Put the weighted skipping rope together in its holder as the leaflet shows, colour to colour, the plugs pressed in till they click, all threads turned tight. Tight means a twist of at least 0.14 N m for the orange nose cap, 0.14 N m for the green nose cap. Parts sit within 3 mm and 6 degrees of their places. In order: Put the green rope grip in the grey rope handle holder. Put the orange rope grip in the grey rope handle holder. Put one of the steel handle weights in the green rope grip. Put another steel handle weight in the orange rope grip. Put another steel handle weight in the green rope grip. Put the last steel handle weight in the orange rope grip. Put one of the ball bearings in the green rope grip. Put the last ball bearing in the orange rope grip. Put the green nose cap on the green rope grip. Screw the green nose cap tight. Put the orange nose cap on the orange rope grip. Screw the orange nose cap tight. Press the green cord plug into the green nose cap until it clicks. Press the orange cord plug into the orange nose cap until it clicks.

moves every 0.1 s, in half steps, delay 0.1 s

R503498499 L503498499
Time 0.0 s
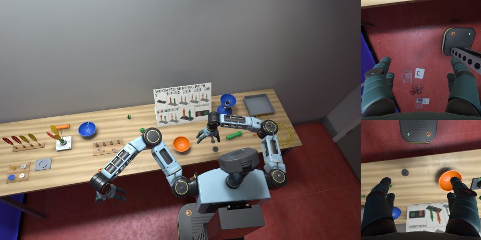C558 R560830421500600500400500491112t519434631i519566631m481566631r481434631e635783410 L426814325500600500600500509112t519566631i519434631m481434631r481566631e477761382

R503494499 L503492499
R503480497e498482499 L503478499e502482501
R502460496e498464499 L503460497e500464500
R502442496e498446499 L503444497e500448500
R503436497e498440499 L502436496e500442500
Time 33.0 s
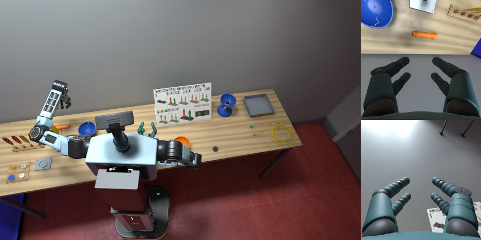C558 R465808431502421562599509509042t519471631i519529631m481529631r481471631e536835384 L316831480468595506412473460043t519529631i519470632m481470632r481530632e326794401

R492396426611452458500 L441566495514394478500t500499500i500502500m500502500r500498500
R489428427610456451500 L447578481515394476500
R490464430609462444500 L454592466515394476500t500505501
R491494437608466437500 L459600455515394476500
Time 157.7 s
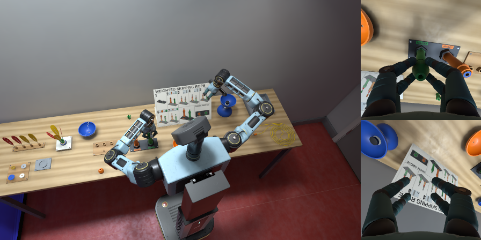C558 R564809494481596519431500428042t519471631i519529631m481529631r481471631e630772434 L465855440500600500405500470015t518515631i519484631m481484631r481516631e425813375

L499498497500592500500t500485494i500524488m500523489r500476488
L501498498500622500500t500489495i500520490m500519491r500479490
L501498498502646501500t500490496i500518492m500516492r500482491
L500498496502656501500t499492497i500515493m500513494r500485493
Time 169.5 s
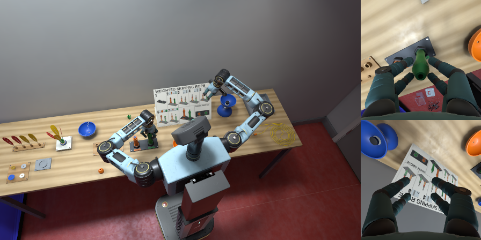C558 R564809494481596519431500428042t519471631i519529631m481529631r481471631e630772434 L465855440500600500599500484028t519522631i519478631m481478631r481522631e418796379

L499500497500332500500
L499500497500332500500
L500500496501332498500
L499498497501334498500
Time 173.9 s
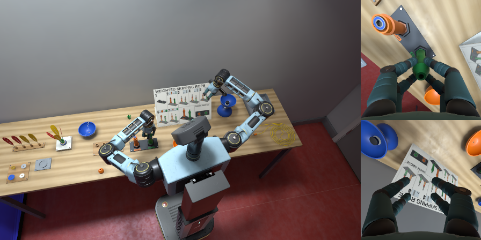C558 R564809494481596519431500428042t519471631i519529631m481529631r481471631e630772434 L465855440500600500552500585010t519513631i519486631m481488630r481513631e419801378

L499498497502642501500
L499498497500626500500i500502500
L499500497500606500500r500499500
L499500497500590500500t500501500m500499500
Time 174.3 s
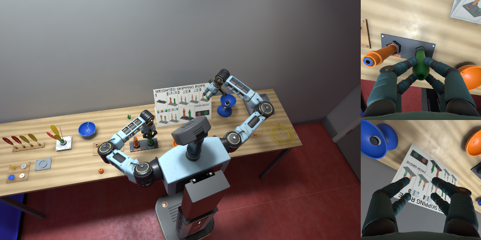C558 R564809494481597519431500428042t519471631i519529631m481529631r481471631e630772434 L465855440500600500597500523011t519513631i519486631m481487631r481514631e418797378

L499498497500580500500i500501499
L501498498500578500500
L501498498500576500500r500500499
L501500498500576500500t499498499i500506498m500503499r500496498
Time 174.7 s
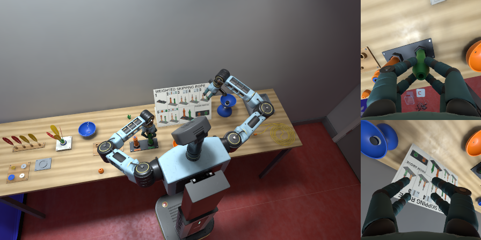C558 R564809494481596519431500428042t519471631i519529631m481529631r481471631e630772434 L465855440500600500599500486012t519514631i519485631m481486631r481514631e418796379

L499500497502576501500t499495498i500509497m500507498r500493497
L499498497502576501500t500493497i500513495m500510496r500489496
L499498497502576501500t500492497i500513494m500512495r500488495
L499498497500576500500t500493498i500512495m500510496
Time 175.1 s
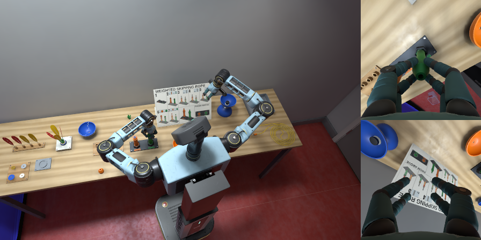C558 R564809494481597519431500428042t519471631i519529631m481529631r481471631e630772434 L465855440500600501586500449009t519512630i519488630m481488630r481513630e418795379

L499498497500576500500i500510496r500490496
L499498497500576500500t499495499i500509497m500508497r500491497
L499498497500576500500t499496499i500507498m500507498r500493498
L500498496500576500500t499498499i500505498m500504498r500495498
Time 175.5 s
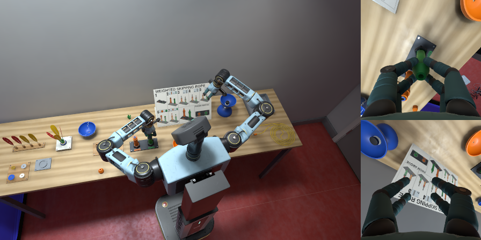C558 R564809494481596519431500428042t519471631i519529631m481529631r481471631e630772434 L465856440500600501559500419008t519512630i519487630m481488630r481512630e418794379

L500498496500576500500t500499499i500504499m500503499r500497499
L499498497500576500500i500503499m500502499r500498499
L501498498500576500500t500499500i500502500m500501500
L501498498502576501500i500502499r500498499
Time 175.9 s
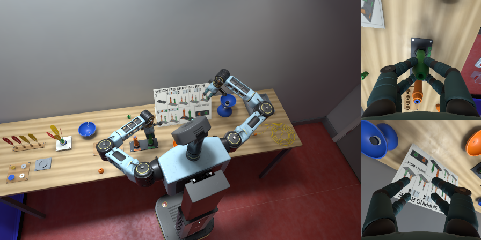C558 R564809494481597519431500428042t519471631i519529631m481529631r481471631e630772434 L465855440500600500518500402010t519512630i519486631m481488630r481513631e417792380

L501498498502572501500i500504499m500503499r500496499
L499498497500554500500m500502499r500497499
Lt499500500i500503499m500501500
Lt499501500i500502499m500499500r500499500
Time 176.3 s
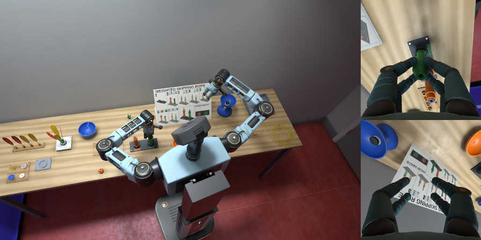C558 R564809494481597519431500428042t519471631i519529631m481529631r481471631e630772434 L465855440500600501489501401009t520512630i519486631m481489630r481513631e417792380

hold
Li500502499
hold
Li500501499m500498500r500499499
L500498496502496501500t499504501i500499500m500496501r500501500
L500498496502486501500t499507501i500495500m500492501r500505500
L500498496500464500500t499510501i500493500m500490501r500508500
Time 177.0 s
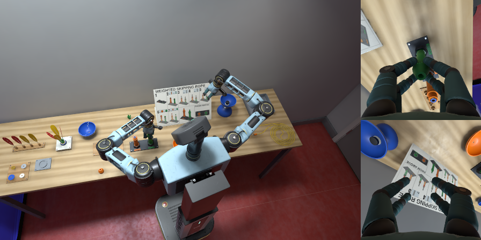C558 R564809494481597519431500428042t519471631i519529631m481529631r481471631e630772434 L465855440500600500487500401012t520513631i519485631m481487630r481514631e417792380

L501500498500436500500t499508500i500493500m500492500
L501500498500404500500i500496500m500495500
L501500498500378500500t500501500
L499500497501362498500m500499500
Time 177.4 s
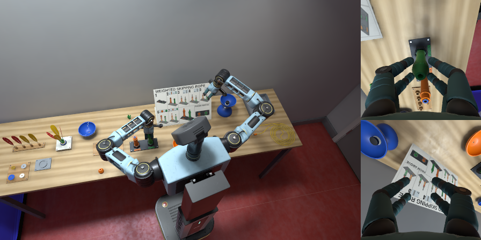C558 R564809494481596519431500428042t519471631i519529631m481529631r481471631e630772434 L465855440500600500513500401028t519522631i519478631m481479631r481521631e417792380

L499498497501354498500
L497500497501352498500
L499498497500350500500
L499498497500350500500
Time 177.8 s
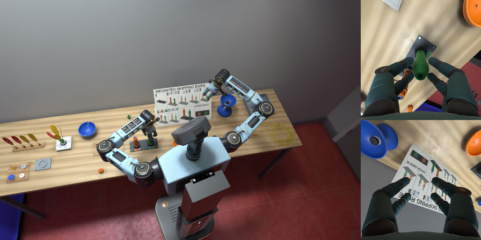C558 R564809494481596519431500428042t519471631i519529631m481529631r481471631e630772434 L465855440500600500576500435028t519522631i519478631m481478631r481522631e418795379

L499500497500350500500
L499500497501350498500
L499500497501358498500
L499498497500394500500
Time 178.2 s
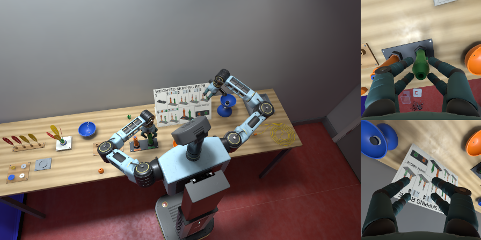C558 R564809494481596519431500428042t519471631i519529631m481529631r481471631e630772434 L465855440500600500600500508028t519522631i519478631m481478631r481522631e418797379

L499498497500436500500
hold
hold
hold
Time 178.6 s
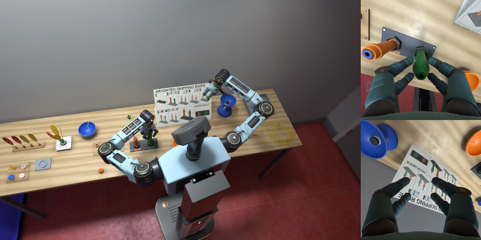C558 R564809494481596519431500428042t519471631i519529631m481529631r481471631e630772434 L465855440500600500586500551028t519522631i519478631m481478631r481522631e419799378

hold
L499500497500504500500t500495500i500505500m500505500r500496500
L499500497500508500500
L499500497500510500500t500495500r500496500
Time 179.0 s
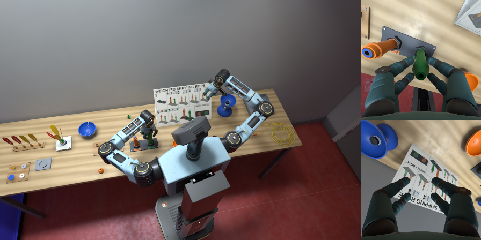C558 R564809494481596519431500428042t519471631i519529631m481529631r481471631e630772434 L465855440500600500586500552024t519520631i519480631m481479631r481521631e419799378

L499498497500512500500t500495500i500505500m500505500r500496500
L499498497500514500500i500504500m500504500r500496500
L499498497500520500500t500499500i500501500m500501500r500498500
L499500497500534500500t500495497i500507497m500507497r500493497
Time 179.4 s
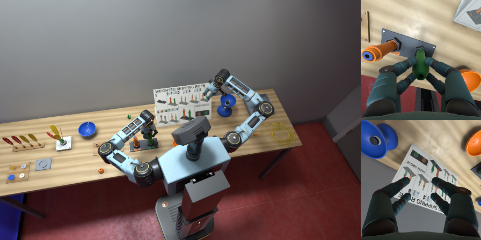C558 R564809494481596519431500428042t519471631i519529631m481529631r481471631e630772434 L465855440500600500589500545014t519515632i519485631m481484631r481516631e419798378

L499500497500550500500t500490496i500513494m500513494r500487495
L499500497500562500500t500493497i500510496m500509496r500491496
L499498497502568501500t500493497i500511495m500511495r500489496
L499498497502572501500t499492496i500515493m500514494r500486493
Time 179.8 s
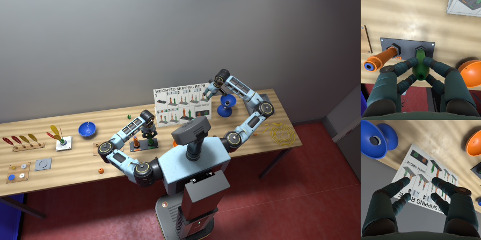C558 R564809494481597518431500428042t519471631i519529631m481529631r481471631e630772434 L465856440500600500597500523008t520511630i519487630m481488629r481514630e418798378

L499496497502572501500t499491496i500518492m500514494r500483492
L501496498500572500500t498490496i500519491m500514494r500482492
L501496498500570500500t498490496i500520490m500514493r500481491
L502496496500558500500t498490495m500515492r500482491
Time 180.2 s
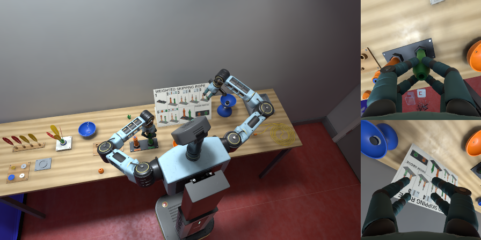C558 R564809494481597519431500428042t519471631i519529631m481529631r481471631e630772434 L465856440500600501599500486004t520509629i519489629m481492628r481511629e418797379

L502496496500546500500t498492496i500517492m500513493r500485493
L502496496500534500500t498496498i500513494m500508496r500488495
L501498498500492500500t497497499i500512495m500505497r500490496
Lt497498499
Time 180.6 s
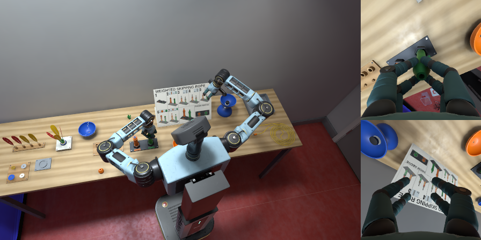C558 R564809495481597519431500428042t519471631i519529631m481529631r481471631e630772434 L465856440500600500593500463003t522506628i519488629m481495627r481511629e418796379

L501498498
hold
hold
L499498497500478500500t497499499i500508497m500502499r500494497
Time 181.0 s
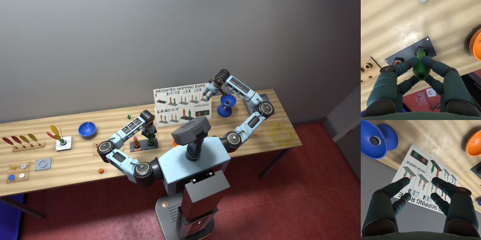C558 R564809494481596519431500428042t519471631i519529631m481529631r481471631e630772434 L465856440500600500596500472003t522508629i519488629m481494628r481511629e418796379

L499498497500462500500t497501500i500506498m500499500r500496499
L499498497500462500500t497502501i500504499m500498501r500498500
L501498498500474500500t497500500m500499500r500498499
Lt498498499i500505498m500501499r500496498
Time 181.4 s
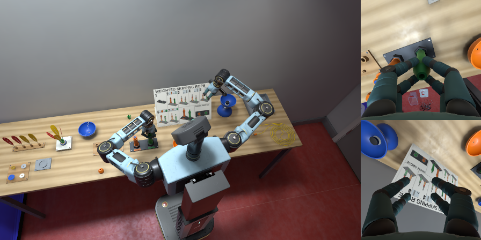C558 R564809494481596519431500428042t519471631i519529631m481529631r481471631e630772434 L465856440500600500599500489006t521510630i519489629m481492628r481511629e418797379

L499500497t498499500i500503499m500499500r500499499
Lt498500500
hold
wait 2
Lt499501500i500502499m500498501r500499500
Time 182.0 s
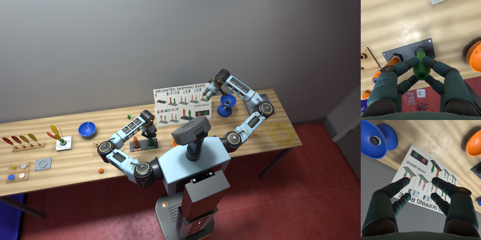C558 R564809494481596519431500428042t519471631i519529631m481529631r481471631e630772434 L465856440500600501600500491006t521510630i519489630m481492628r481511629e418797379

Lt498506501i500496500m500492502r500505501
Lt498512502i500489502m500486503r500511502
Lt498514502i500487502m500485503r500513502
Lt499513501i500489502m500488502r500512502
Lt499506500i500494500m500494500r500507501
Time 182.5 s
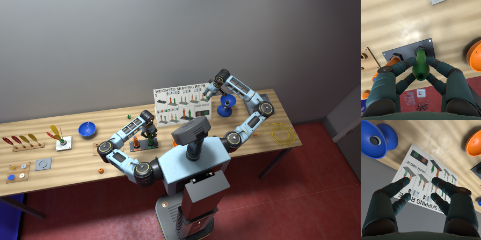C558 R564809494481596519431500428042t519471631i519529631m481529631r481471631e630772434 L465856440500600500600500491023t519520631i519481631m481481631r481519630e418797379

Lt500501500i500497500m500497500r500503500
hold
Lt500499500r500499500
hold
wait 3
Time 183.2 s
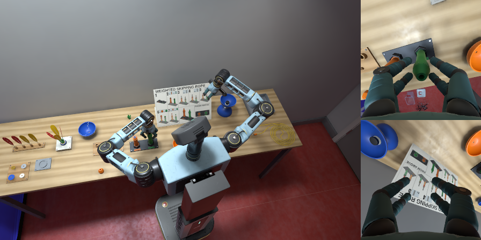C558 R564809494481596519431500428042t519471631i519529631m481529631r481471631e630772434 L465856440500600500600500491034t519525631i519475631m481475631r481525631e418797379

hold
L500472496
L494446495503496499500
L468430488511482496500
L436432477519464493500
L400448468526446490500
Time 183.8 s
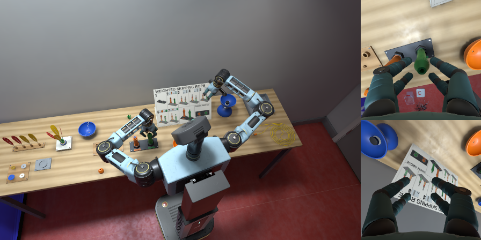C558 R564809495481596518431500428042t519471631i519529631m481529631r481471631e630772434 L464850439500600502600500493034t519525631i519475631m481475631r481525631e417794378

L376464459533432486500
L361478457534418487500
L353490455534408489500
L356502459526402492500
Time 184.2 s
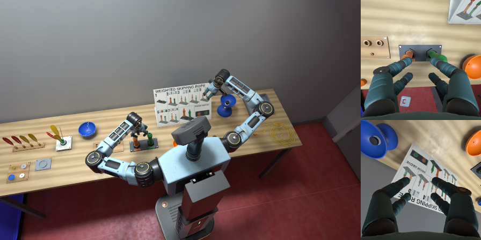C558 R564809494481596519431500428042t519471631i519529631m481529631r481471631e630772434 L445843434503598520595491530034t519525631i519475631m481475631r481525631e405790353

L363516462517398497500
L374528467507394499500
L382538471499392502500
L383544467494392499500
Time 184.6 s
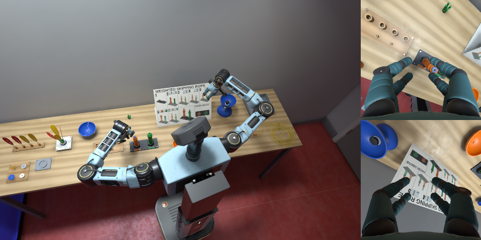C558 R564809494481596519431500428042t519471631i519529631m481529631r481471631e630772434 L426845430494596528571484568034t519525631i519475631m481475631r481525631e404788342

L383550458491392496500
L379552443491394491500
L377554431491398487500
L376552420490404482500
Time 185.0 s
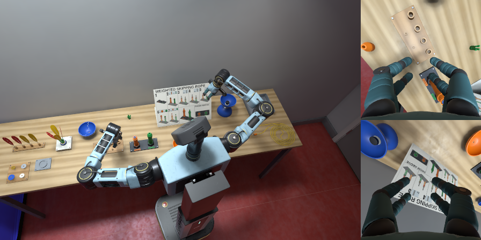C558 R564809494481597519431500428042t519471631i519529631m481529631r481471631e630772434 L405853423482597516516487598034t519525631i519475631m481475631r481525631e404788338

L378552412492410479500
L379550408493416477500
L385548406495422478500
L395544413496430480500
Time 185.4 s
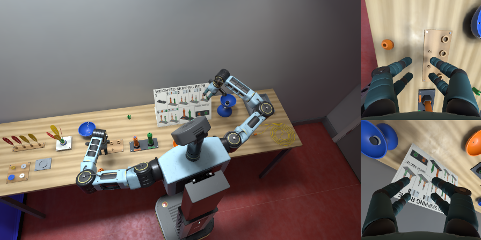C558 R564809494481596519431500428042t519471631i519529631m481529631r481471631e630772434 L386861410489599505468492594034t519525631i519475631m481475631r481525631e404788334

L408538423497438483500
L427530438498452486500
L445522451499462488500
L468514470
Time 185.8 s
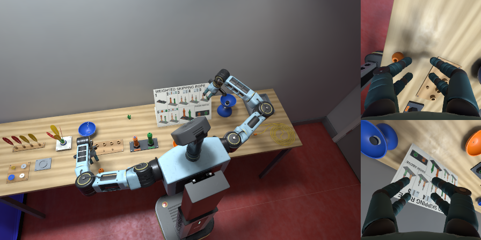C558 R564809494481596519431501428042t519471631i519529631m481529631r481471631e630772434 L372867399498600500439498579034t519525631i519475631m481475631r481525631e404788332

L483506484
hold
hold
L501498498
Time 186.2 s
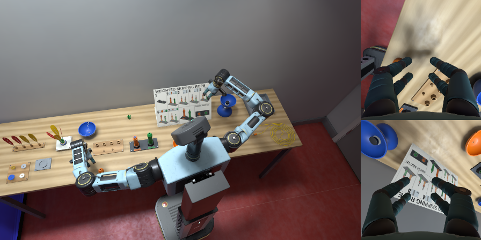C558 R564809494482597519431501428042t519471631i519529631m481529631r481471631e630772434 L369869396500600500433500575034t519525631i519475631m481475631r481525631e404788332

hold
hold
hold
L503498499
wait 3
B496498500
B486491499
B473483499
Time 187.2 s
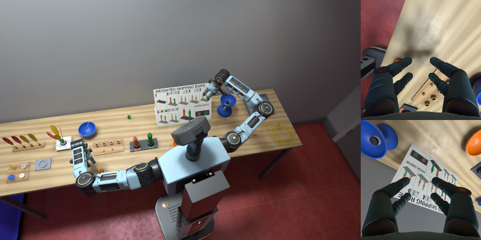C558 R564809494482597518431501428042t519471631i519529631m481529631r481471631e630772433 L369869396500600500434500575034t519525631i519475631m481475631r481525631e404788332

B463477498
B463477498
L508494497 B471482498
B485491500
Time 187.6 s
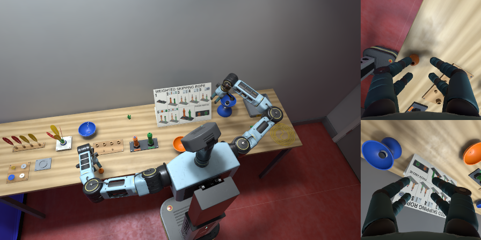C558 R578809484481596519430501428042t519471631i519529631m481529631r481471631e643772424 L383868387500600500434500575034t519525631i519475631m481475631r481525631e417788323

hold
hold
hold
hold
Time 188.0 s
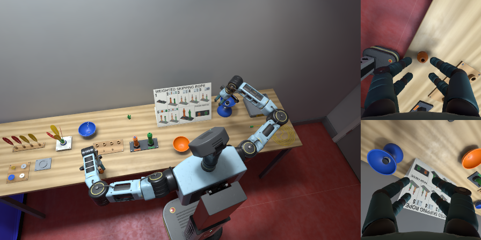C558 R580809483482597519430501428042t519471631i519529631m481529631r481471631e646772422 L386869386500600500434500575034t519525631i519475631m481475631r481525631e420789322

hold
hold
hold
hold
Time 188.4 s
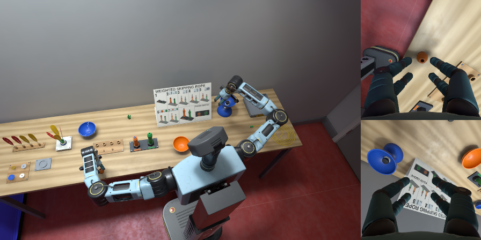C558 R581809482481596519430501428042t519471631i519529631m481529631r481471631e646772422 L386868385500600500434500575034t519525631i519475631m481475631r481525631e420788321

hold
hold
hold
hold
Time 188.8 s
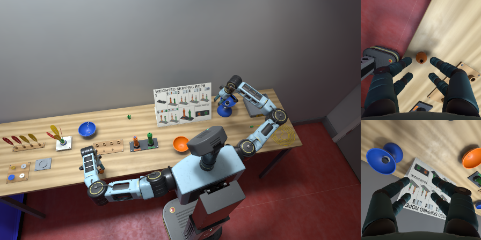C558 R580809483482597519430501428042t519471631i519529631m481529631r481471631e646772422 L386869386500600500434500575034t519525631i519475631m481475631r481525631e420788321

hold
hold
hold
hold
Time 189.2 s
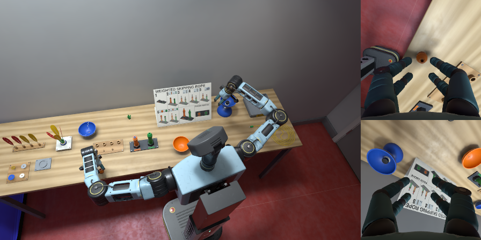C558 R581809483482597519430501428042t519471631i519529631m481529631r481471631e646772422 L386869385500600500434500575034t519525631i519475631m481475631r481525631e420788322

hold
hold
L502522501
L501548503
L500572504
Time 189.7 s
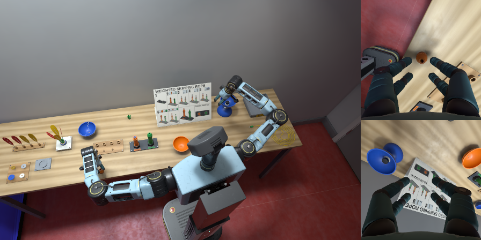C558 R581809483482596519430501428042t519471631i519529631m481529631r481471631e646772422 L386871386500600500434500575034t519525631i519475631m481475631r481525631e420789322

L501582503
L501574503
L502560501
L501536498
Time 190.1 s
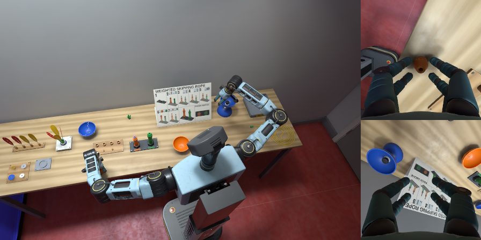C558 R580809483482597519430501428042t519471631i519529631m481529631r481471631e646772422 L386883386501600500434500575034t519525631i519475631m481475631r481525631e421795327

L501518498
hold
hold
hold
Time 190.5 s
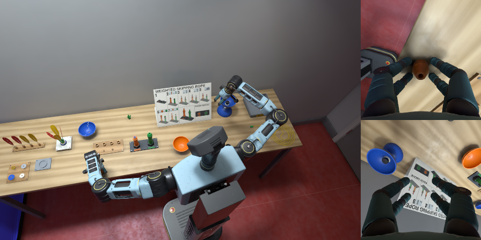C558 R581809483482597519430501428042t519471631i519529631m481529631r481471631e646772422 L386885386500600500434500575034t519525631i519475631m481475631r481525631e422796328

hold
L503500499t500489500i500510500m500510500r500495500
hold
Lt500494500i500505500m500505500r500494500
L501500498t500497500i500505500m500505500r500494500
Lr500495500
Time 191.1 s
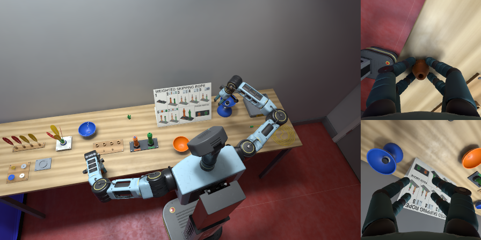C558 R581809483482597519430501428042t519471631i519529631m481529631r481471631e646772422 L386885386500600500434500575017t519516631i519483631m481483631r481520631e422796328

Lt500495498i500507498m500507498r500494498
Lt500487495i500517493m500517493r500484493
Lt500485494i500520491m500520491r500481492
Lt500490496i500513494m500514494r500488495
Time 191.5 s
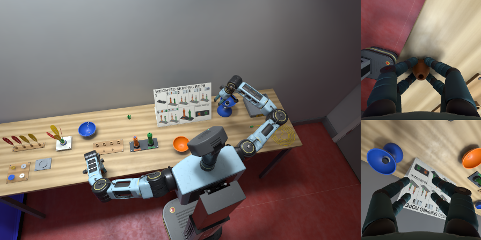C558 R581809483482597519430501428042t519471631i519529631m481529631r481471631e646772422 L386886386500600500434500575009t519513630i519488630m481487631r481514630e422796328

Lt499496498i500506497m500508496r500493497
Lt499499500i500503499m500505498r500496499
Lt499500500i500501499m500503498r500498499
Lt499501501i500501500m500502500r500499500
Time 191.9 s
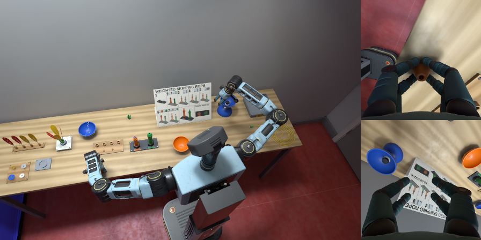C558 R581809483482597519430501428042t519471631i519529631m481529631r481471631e646772422 L386886386500600500434500575004t520510629i519490629m481488630r481514630e422796328

Li500499500m500501500r500500499
Lt499501500m500501500r500501500
Li500499500m500499500
L503494499i500499501r500501501
